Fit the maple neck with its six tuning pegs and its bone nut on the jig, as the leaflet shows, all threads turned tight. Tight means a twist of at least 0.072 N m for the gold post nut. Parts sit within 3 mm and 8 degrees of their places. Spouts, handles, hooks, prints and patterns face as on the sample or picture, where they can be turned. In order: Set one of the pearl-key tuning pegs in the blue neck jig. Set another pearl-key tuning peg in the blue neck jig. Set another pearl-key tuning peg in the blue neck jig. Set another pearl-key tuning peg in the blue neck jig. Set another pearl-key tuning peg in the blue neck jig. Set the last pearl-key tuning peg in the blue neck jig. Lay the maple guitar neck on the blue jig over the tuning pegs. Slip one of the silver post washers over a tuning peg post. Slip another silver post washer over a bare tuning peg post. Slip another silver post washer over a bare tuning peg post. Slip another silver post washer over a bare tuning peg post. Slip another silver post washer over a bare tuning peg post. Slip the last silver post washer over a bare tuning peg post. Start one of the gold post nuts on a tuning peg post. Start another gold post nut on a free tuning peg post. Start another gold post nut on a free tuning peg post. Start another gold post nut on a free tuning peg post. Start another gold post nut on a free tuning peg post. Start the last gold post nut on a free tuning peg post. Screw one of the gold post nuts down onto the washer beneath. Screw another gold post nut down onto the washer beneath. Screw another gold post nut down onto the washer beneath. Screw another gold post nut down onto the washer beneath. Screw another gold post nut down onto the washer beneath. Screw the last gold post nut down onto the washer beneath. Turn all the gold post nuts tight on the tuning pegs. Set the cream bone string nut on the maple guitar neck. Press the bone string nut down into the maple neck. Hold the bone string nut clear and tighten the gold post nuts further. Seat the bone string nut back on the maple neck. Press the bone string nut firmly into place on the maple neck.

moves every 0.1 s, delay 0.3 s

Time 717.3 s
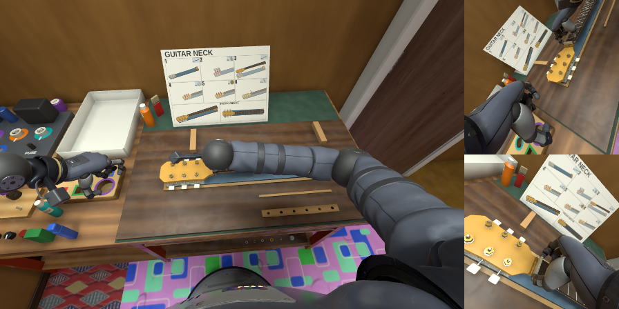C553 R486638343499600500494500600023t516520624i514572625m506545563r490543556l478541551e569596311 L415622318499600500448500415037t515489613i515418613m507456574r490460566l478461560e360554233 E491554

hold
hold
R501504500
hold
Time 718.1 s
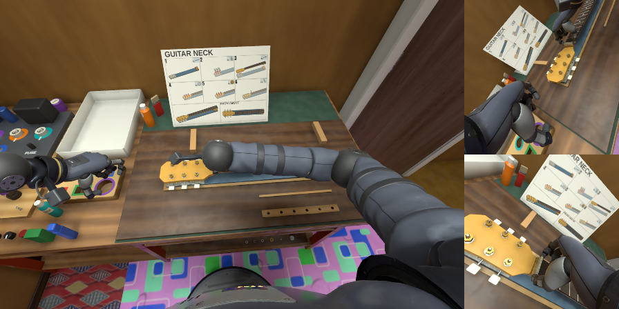C553 R486639343499600500493500600023t515520624i514572625m506545563r490543556l478541551e569597311 L415622318499600500448500415037t515489613i515418613m507456574r490460566l478461560e360554233 E491554

R501503499t501525493i504475493
Rt503534489i506467488
R501503499t503535488i506466487
R500503499
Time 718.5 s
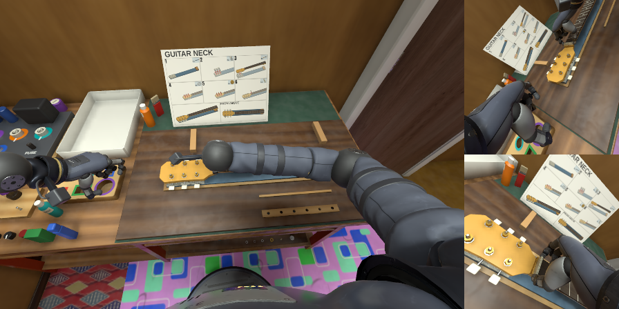C553 R486639342499600500493500600023t514520624i514572625m506545563r490543556l478541551e569597310 L415622318499600500448500415037t515489613i515418613m507456574r490460566l478461560e360554233 E491554

R499503500
R500503500
R500503500
R500504500
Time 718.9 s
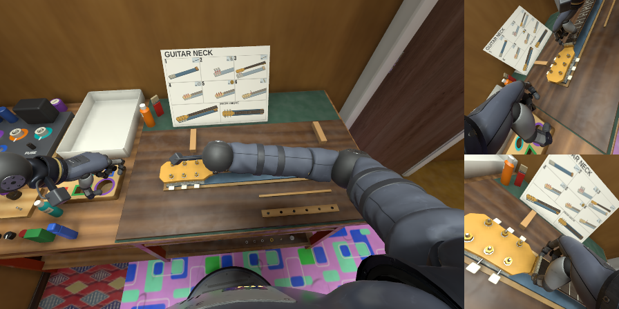C553 R486639342499600500494500600022t515521624i517572626m506545563r490543556l478541551e569597310 L415622318499600500448500415037t515489613i515418613m507456574r490460566l478461560e360554233 E491554

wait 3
R500503500t503527492i502472491m500500499
R500502500t502519496i500480495
R500501500t502514497i500485496
Rt502511498i501488498
Rt502508499i501490499
Rt501506499i500492499m500500501
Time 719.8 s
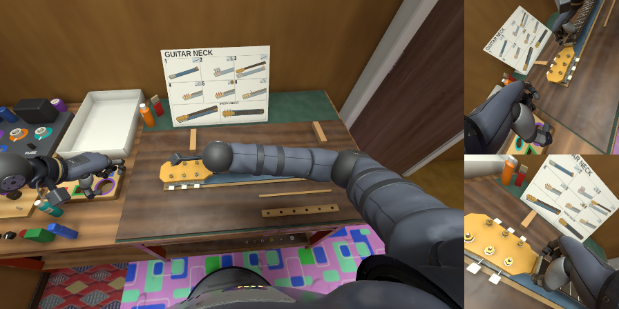C553 R486639342499600500494500600023t515520624i515573626m506545562r490543556l478541551e569597310 L415622318499600500448500415037t515489613i515418613m507456574r490460566l478461560e360554233 E491554

Rt500505499i500493499m500499503r500499502l501500501
Rt500504500i500494499m500499504r500499503l501499502
Rm500499504r500499503l501499503
Rt500504500i500495499m500500504r500499503l500499503
Rt500503499r500499503l500499503
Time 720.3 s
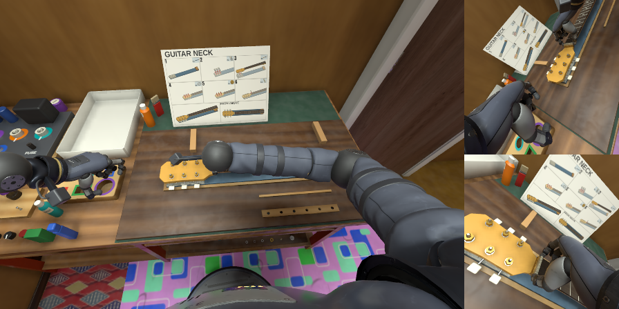C553 R486639342499600500493500600024t515520624i515573626m506544564r490543557l478541552e569597310 L415622318499600500448500415037t515489613i515418613m507456574r490460566l478461560e360554233 E491554

Rm500500503
Ri500495499r500499502l501500502
R501500499t500503500m500500502
R501499499r500500501
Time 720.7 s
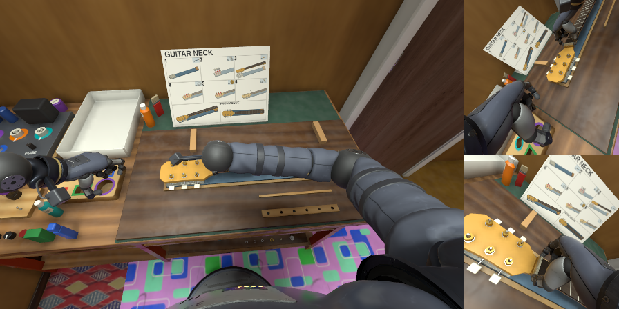C553 R486639342499600500493500600024t515519624i515574626m506544569r490541561l478540555e569597310 L415622318499600500448500415037t515489613i515418613m507456574r490460566l478461560e360554233 E491554

R501498500i501496500m500500501r500500501l500500501
Rt500502500
Rm500500501
hold
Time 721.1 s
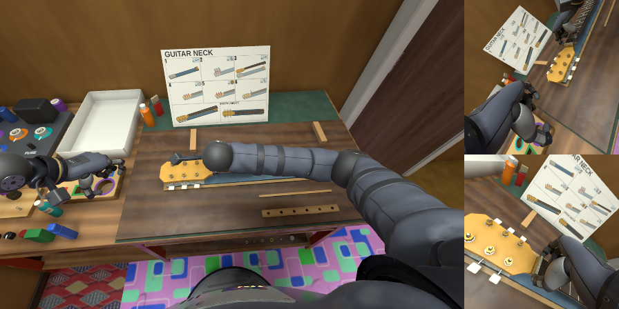C553 R486639342500600500493500600024t515519624i515574626m506544571r490541563l479540557e569597310 L415622318499600500448499415037t515489613i515418613m507456574r490460566l478461560e360554233 E491554

hold
R500496499t500507499i500492499
R499492499t501510499i501488498m500500497r500501498l500500498
R499490500t501511498r500500497
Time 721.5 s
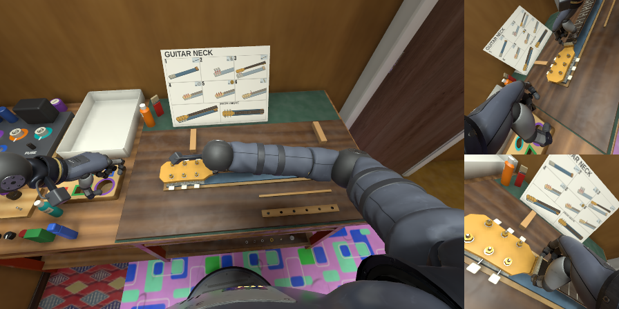C553 R486638342499600500494500600025t515519625i515574626m506544572r490541563l479540558e569597310 L415622318499600500448500415037t515489613i515418613m507456574r490460566l478461560e360554233 E491554

R500491500m500500497l501501498
R499498500m500500497r500500497l501501498
R499507500t500510498m500500497l501501498
R500511500
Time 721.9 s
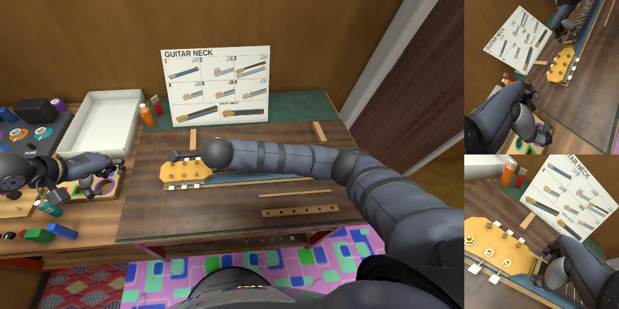C553 R486634342499600500494500600024t515519624i515573626m507544569r490541561l479540556e569595312 L415622318499600500448500415037t515489613i515418613m507456574r490460566l478461560e360554233 E491554

R500510500m500500497r499501497l500500498
hold
R501503500
Rm500501498r500501499l500501498
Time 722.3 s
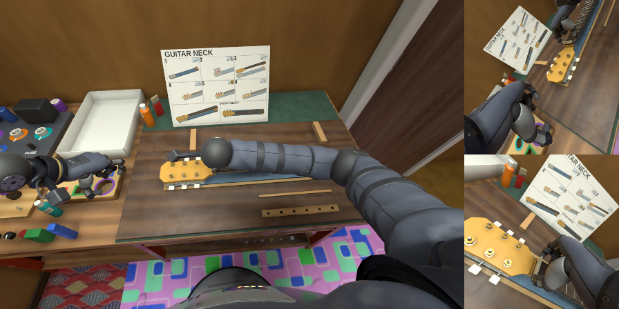C553 R486637342499600500493500600024t515519624i515573626m507544566r490541559l479541554e569597311 L415622318499600500448500415037t515489613i515418613m507456574r490460566l478461560e360554233 E491554

R501502500
hold
R501502500
hold
R500503499
